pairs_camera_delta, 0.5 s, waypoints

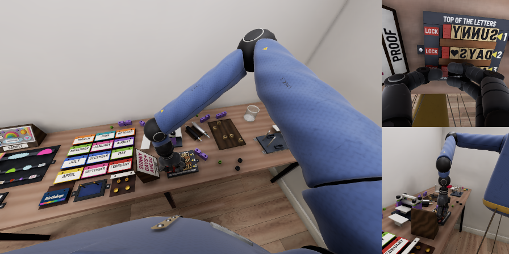R -96 243 740, 7 63 77, 97 -21 8, 8, tips 0 -17 159, 15 13 160, -15 13 160. Base. Camera 754, 0 -67 -74

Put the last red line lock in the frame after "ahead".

position x=+0 y=+4 z=+3 rotation rx=-0.6 ry=-0.2 rz=+0.3 grip=-8 thumb thumb_x=+0 thumb_y=+3 thumb_z=-1 index index_x=+0 index_y=-4 index_z=-2 middle middle_x=+0 middle_y=-1 middle_z=-1 | base forward=+0 left=+0 turn_left=+0.0
